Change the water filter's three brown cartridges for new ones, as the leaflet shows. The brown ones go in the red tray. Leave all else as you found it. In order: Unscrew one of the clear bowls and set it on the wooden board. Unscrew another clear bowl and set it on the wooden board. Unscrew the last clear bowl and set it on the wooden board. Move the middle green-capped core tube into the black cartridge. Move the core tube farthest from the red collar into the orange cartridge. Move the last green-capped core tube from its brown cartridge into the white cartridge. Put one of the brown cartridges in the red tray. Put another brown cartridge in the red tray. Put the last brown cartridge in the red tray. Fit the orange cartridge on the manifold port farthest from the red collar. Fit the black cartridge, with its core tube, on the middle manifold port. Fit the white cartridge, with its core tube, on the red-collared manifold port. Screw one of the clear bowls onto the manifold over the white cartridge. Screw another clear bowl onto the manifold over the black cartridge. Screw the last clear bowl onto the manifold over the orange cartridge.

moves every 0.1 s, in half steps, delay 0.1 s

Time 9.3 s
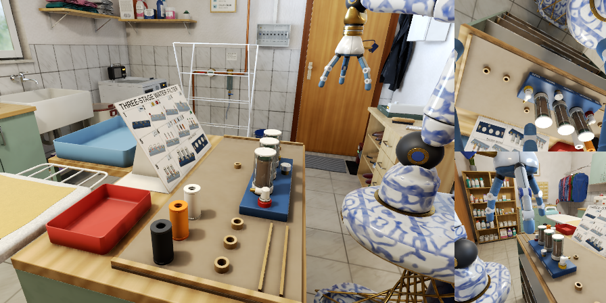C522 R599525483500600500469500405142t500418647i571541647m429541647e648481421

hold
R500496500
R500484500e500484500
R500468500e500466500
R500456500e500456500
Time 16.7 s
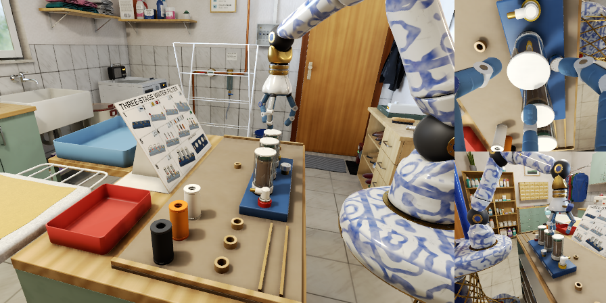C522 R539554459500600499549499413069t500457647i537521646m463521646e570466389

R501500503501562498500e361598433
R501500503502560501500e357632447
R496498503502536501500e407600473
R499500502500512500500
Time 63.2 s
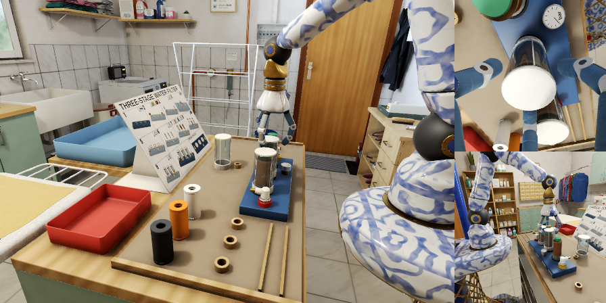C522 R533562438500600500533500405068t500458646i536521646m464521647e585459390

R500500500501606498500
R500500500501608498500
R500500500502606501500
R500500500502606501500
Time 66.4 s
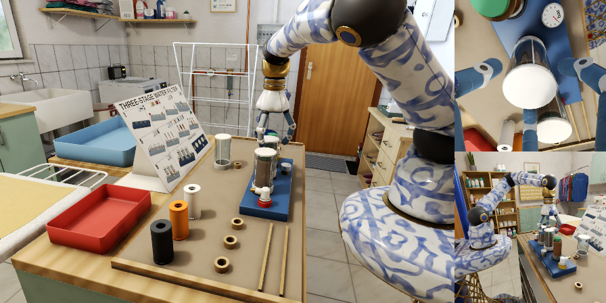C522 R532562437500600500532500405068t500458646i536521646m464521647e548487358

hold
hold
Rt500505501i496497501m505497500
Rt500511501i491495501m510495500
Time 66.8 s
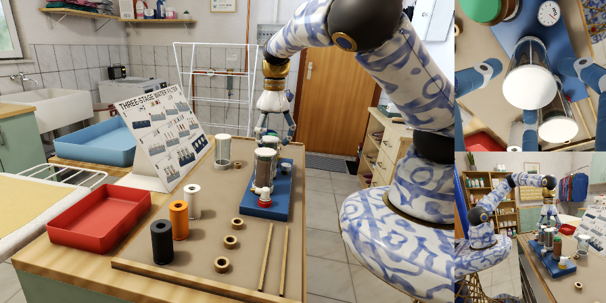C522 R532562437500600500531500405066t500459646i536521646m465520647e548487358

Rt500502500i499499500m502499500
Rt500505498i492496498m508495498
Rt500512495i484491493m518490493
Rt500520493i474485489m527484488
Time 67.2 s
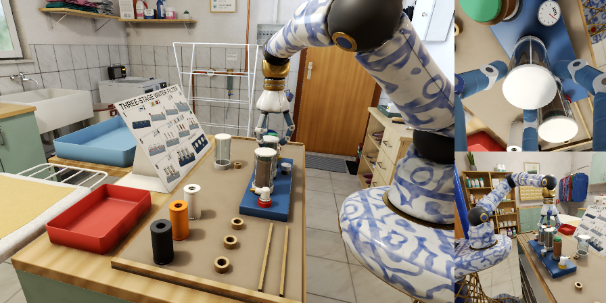C522 R532562437500600500531500405053t500466646i529516646m469518646e548487358

Rm527484487
Ri478487490m526485488
R500498500500476500500
R500498500500434500500
R502498501498402499500i478488490
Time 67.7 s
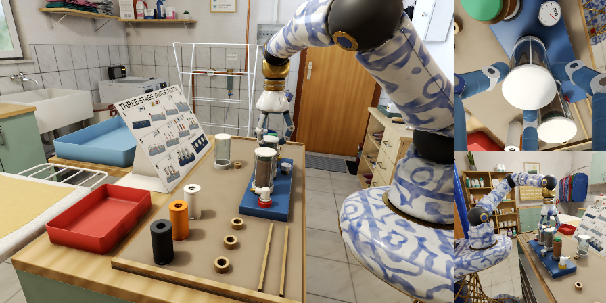C522 R532562437500600500543500410051t500466645i528516645m470517646e551484359

R500498500498394499500
R500498500500394500500
R500498500500392500500
R500498500498392499500
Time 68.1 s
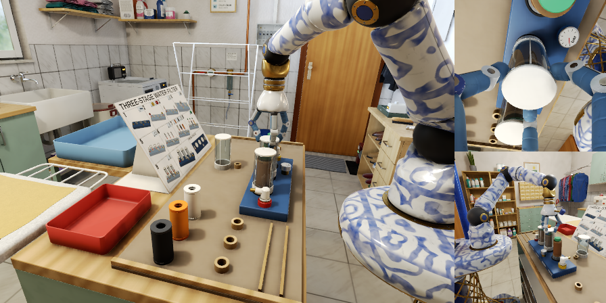C522 R532562437500600500591500458051t500466646i528516645m470517646e557477363

R503498499498392499500e537468528
R503498499498394499500
R503498499498394499500
R503498499498392499500
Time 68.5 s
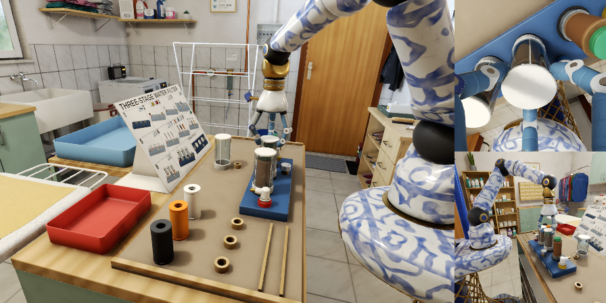C522 R532562438500600500589500546051t500466646i528515645m470517646e567468371

R503498499498392499500
R503498499498394499500
R504498500498394499500t500519493m524484488e526484524
R504498500498394499500
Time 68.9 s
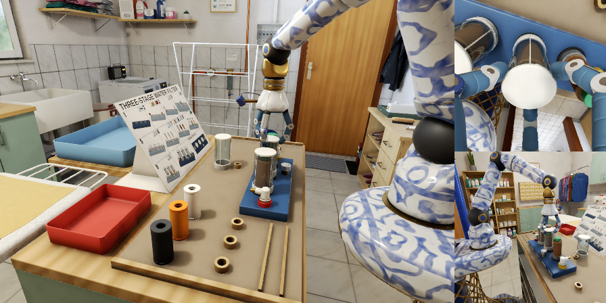C522 R532562437500600500528500596051t500466646i528515645m470517646e573464377

R504498500500394500500
R504498500500392500500
R504498500498392499500
R503498502499394497500
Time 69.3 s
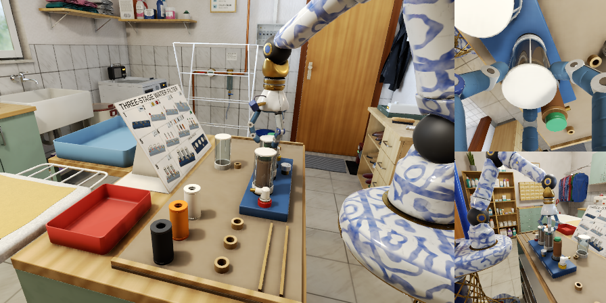C522 R532562437499600500450500587051t500466645i528515645m470517646e578461382

R505498503499394497500
R505498503500394500500e508496509
R503498502500394500500
R503498502500394500500
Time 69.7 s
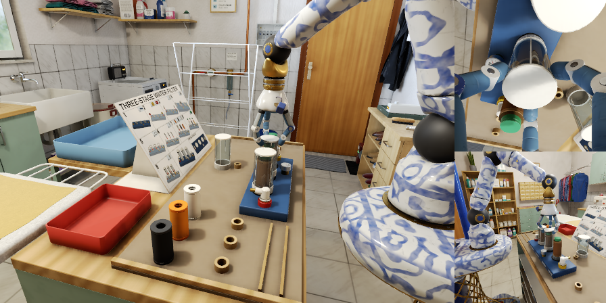C522 R532562437500600500403500525051t500466645i528516645m470517646e581460385

R503500504498394499500
R503498504498394499500
R503498504500392500500
R503500504500392500500
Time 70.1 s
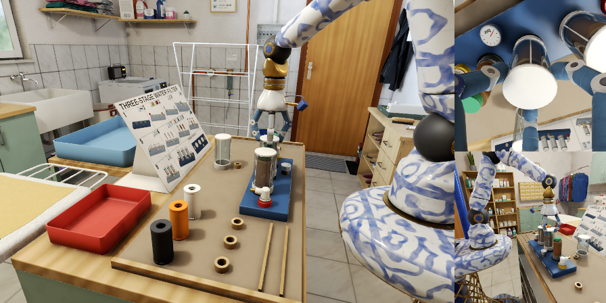C522 R532562437500600499415500447051t500466645i528516645m470517646e583460388

R503500504500394500500
R501498503500394500500
R501498503500394500500
R501500503500394500500
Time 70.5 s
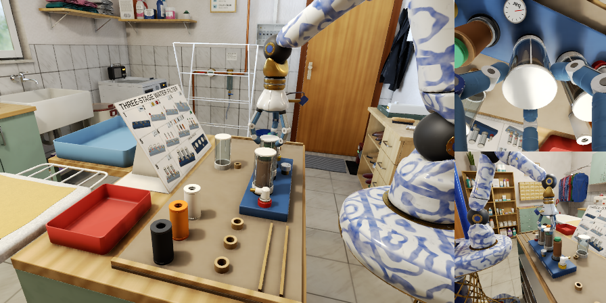C522 R532561437500600500479500402051t500467645i528516645m470517646e585459390

R501500503500394500500
R499498502500416500500e502500501
R500496500500460500500
R501494498500490500500
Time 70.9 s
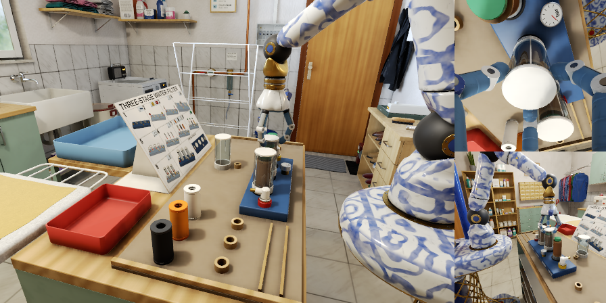C522 R532561438500600500544500410051t500467645i528516645m470517646e586459391

R500494500m524483489
R500496500
hold
hold
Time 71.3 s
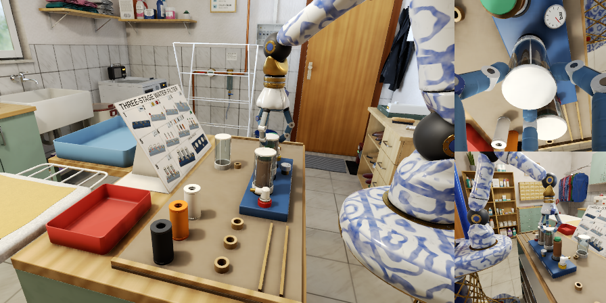C522 R532560438500600500546500411051t500466645i528516645m470517646e586459391

hold
R500478500500516500500
R500454500500532500500
R500426500500538500500
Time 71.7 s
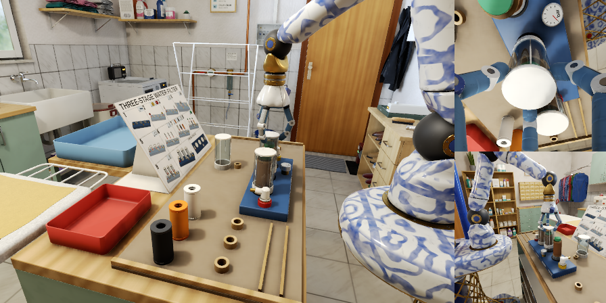C522 R532556438500600500535500406051t500466645i528516645m470517646e588458390

R499406502500538500500
R499400502500538500500
R496404500498540499500
R479432504498540499500
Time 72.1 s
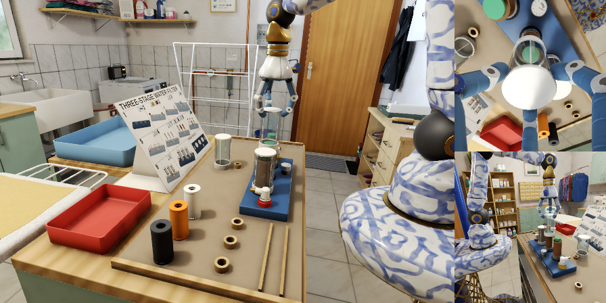C522 R532535438500600500506500400051t500466645i528516645m470517646e594457387

R459466511500538500500
R435504518500538500500
R419534521498538499500
R419560521500538500500
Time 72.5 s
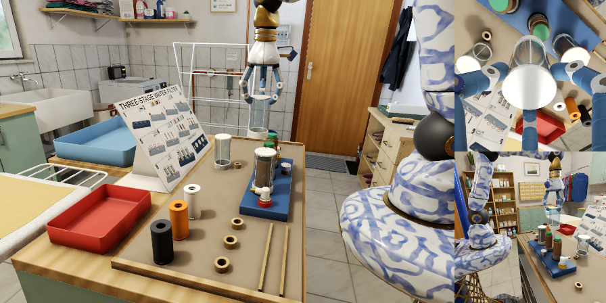C522 R520534441500600500477500403051t500466645i528516645m470517646e582461391

R429578520502538501500
R438586516502538501500e427542512
R444590514501538503500e430546511
R455594511501538503500
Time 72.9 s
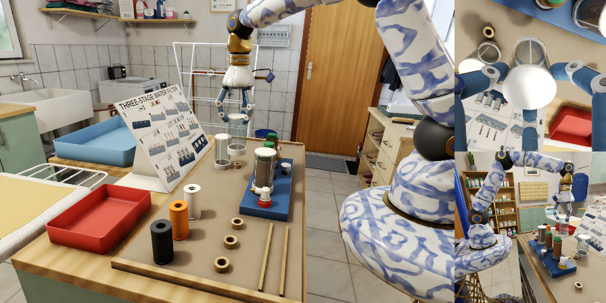C522 R505552444501600500451500413051t500466645i528516645m470517646e565470394

R469592510502536501500
R484576505502522501500
R496558500
R501542498
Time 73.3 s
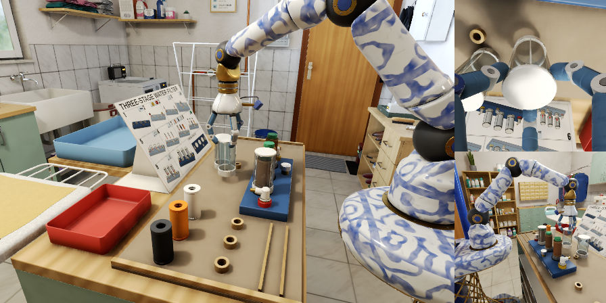C522 R501569446501600500436500423051t500466645i528516645m470517646e557477396

R503530499
R502516501
hold
hold
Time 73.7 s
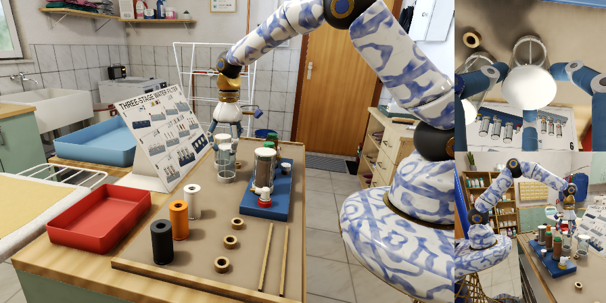C522 R501572445500600500437500423052t500466646i528516645m469517646e557477396

Rt500510498i489494497m513491496
Rt500501500i499500500m500500501
Rt500499500i501500500m499500500
Rt500499500i501501500m499501500
Rt500498500i501501500m499501500
Rt500498500i502501500m498501500
Rt500494500i506504501m496502500
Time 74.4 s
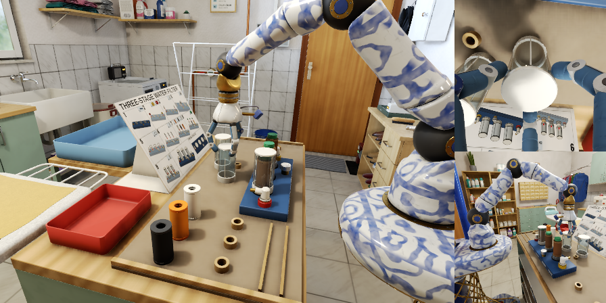C522 R501573446500600500437500423056t500464646i530517645m467518646e557477396

Ri506504501m496502500
Rt500496501i505503501
hold
R500488500
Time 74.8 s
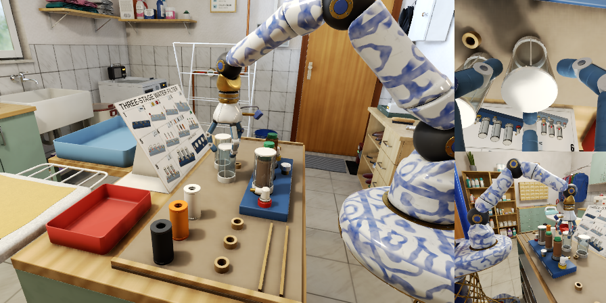C522 R501573446500600500437500423068t500458646i536521646m464521646e556477396

R500470500
R503454495
R513444485
R519452479500524500500
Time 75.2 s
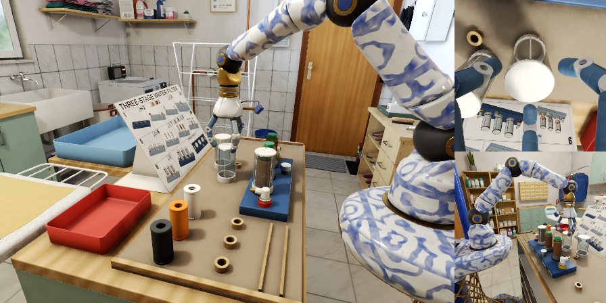C522 R502566445500600500437500423068t500458647i536521646m463521646e560474394

R520472477500566500500
R518490476498594499500e505488466
R518494476498602499500e502492464
R520494477501602498500e505492466
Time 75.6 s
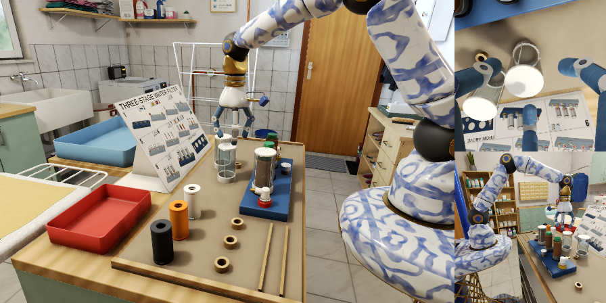C522 R506560440500600500407500464068t500458647i536521646m463521646e563470387

R521494480501602498500e507492467
R520494477500604500500e507492467
R520494477500604500500e507492467
R520494477500602500500e507494467
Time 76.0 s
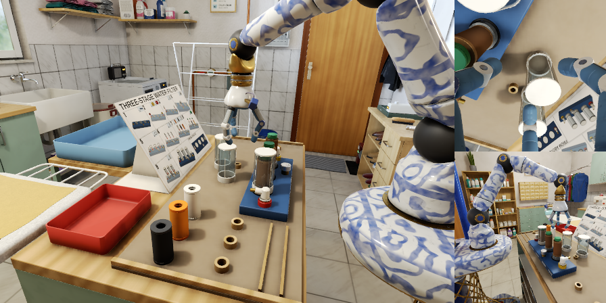C522 R510559435500600500408500540068t500458647i536521646m463521646e565468380

R520494477501602498500
R520492477501604498500
R520492477500604500500
R520494477500602500500
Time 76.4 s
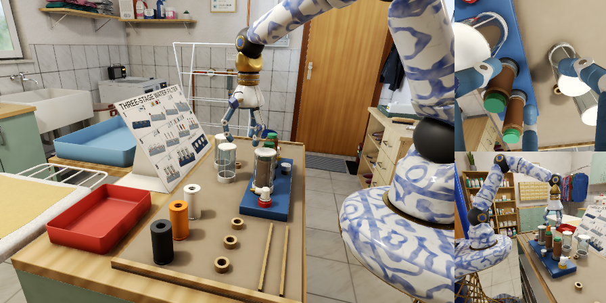C522 R515558430500600500462500593068t500458647i536521646m463521646e568467373

R520494477500602500500e502502460
R520494477500604500500e499506456
R520494477500604500500
R519496479501602498500
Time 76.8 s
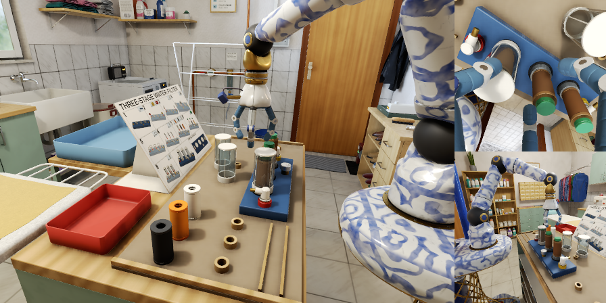C522 R518557425499600500529500596068t500458647i536521646m463521646e569467366

R516496479501602498500
R516494479500604500500e489522450
R518494480500604500500e486528448
R514496483500602500500e479532452
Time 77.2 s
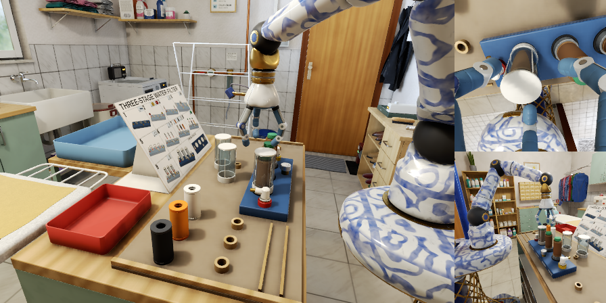C522 R523555420500600500592500539068t500458647i536521646m463521646e567472353

R510498487500602500500
R508498491500602500500
R508498493500604500500
R508498493498604499500
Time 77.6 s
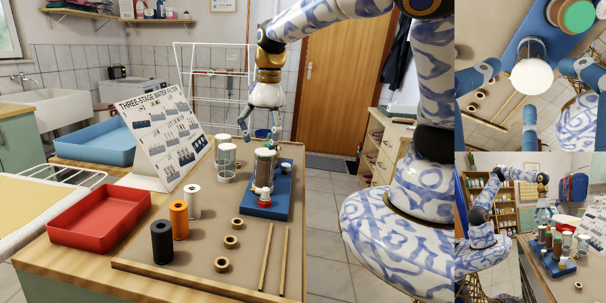C522 R525555417499600500593501464068t500458647i536521646m463521646e562480344

R508498491498602499500
R506500494500578500500
R502500497500538500500
hold
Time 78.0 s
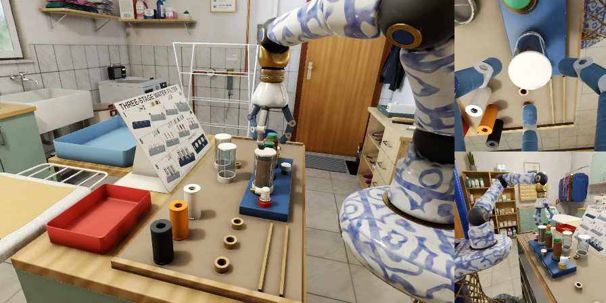C522 R527554416500600500555500417068t500458647i536521646m463521646e558486340

hold
hold
R500518500
R502536501
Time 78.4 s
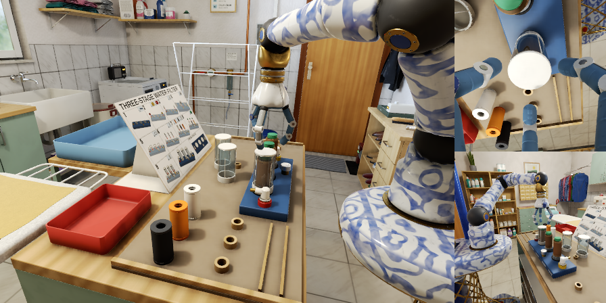C522 R527555416500600500552500414068t500458647i536521646m463521646e557487340

R502542501501500498500
R501536498
R500522500
hold
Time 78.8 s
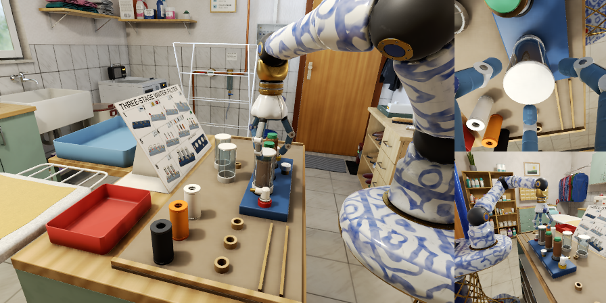C522 R527563415501600500552500414068t500458647i536521646m463521646e555489340

hold
hold
Rt500503500i498499500m502499500
Rt500508500i493496500m507496500
Rt500512500i490494500m510495500
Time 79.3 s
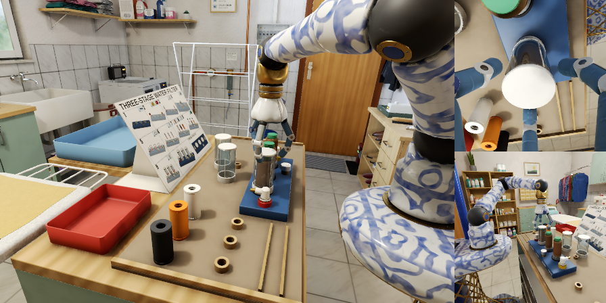C522 R527563416501600500552500414066t500459647i535521646m464520646e555489340

Rt500504499i496497499m505498499
Rt500509497i489493496m513493496
Rt500517494i480489492m522487491
R500500500500492500500t500521492i476486489m527484488
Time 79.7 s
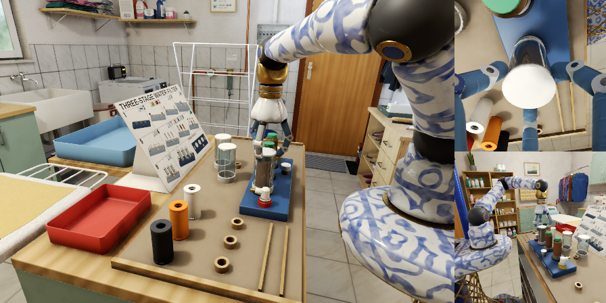C522 R527564416500600500552500414053t500465646i528516646m469518646e555490340

R500498500500456500500e510484506
R500498500500416500500
R501498498498396499500
R503498499498392499500i477488490
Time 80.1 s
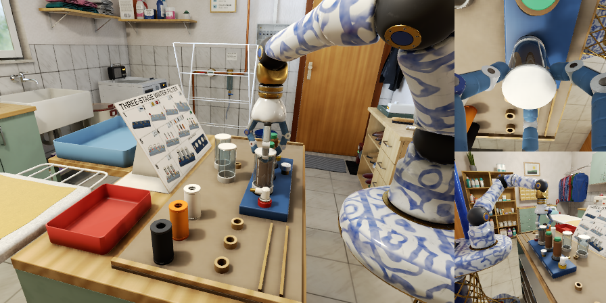C522 R526564416500600500588500452051t500466646i528515645m470517646e559483343

R503498499500392500500
R503498499500394500500
R503498499498394499500e534460533
R504498497498392499500
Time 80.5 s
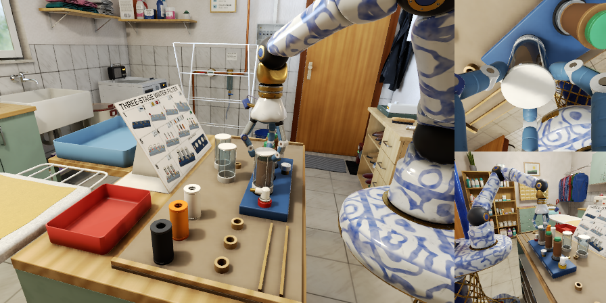C522 R526564416500600500598500520051t500465646i528515645m470517646e565475348

R504498497500392500500m524484489
R504498497500394500500
R504498497498394499500
R505498498498392499500
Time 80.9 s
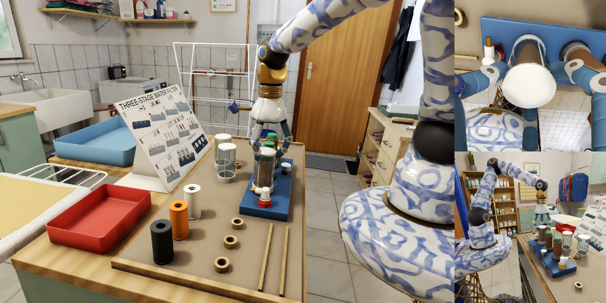C522 R526563416500600500545500589051t500466646i528515645m471517646e574466360

R505498498498392499500e527478538
R505498498499392497500
R505498498501394498500
R506498501498394499500m523483489
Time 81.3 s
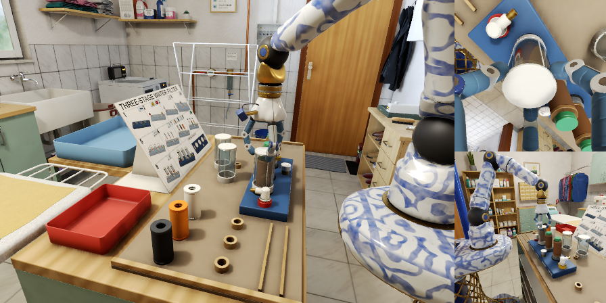C522 R526563416500600500476500597051t500466646i528515645m471517646e578462366

R506498501498392499500
R506498501498392499500
R506498501499394497500m523482488e511494518
R505500503501394498500
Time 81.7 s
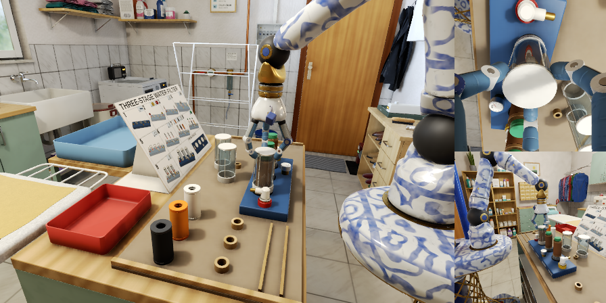C522 R526563415500600500409500541051t500466646i528516646m471518646e583460374

R505500503500394500500
R505498503498394499500
R504498505499392497500
R503500504501392498500
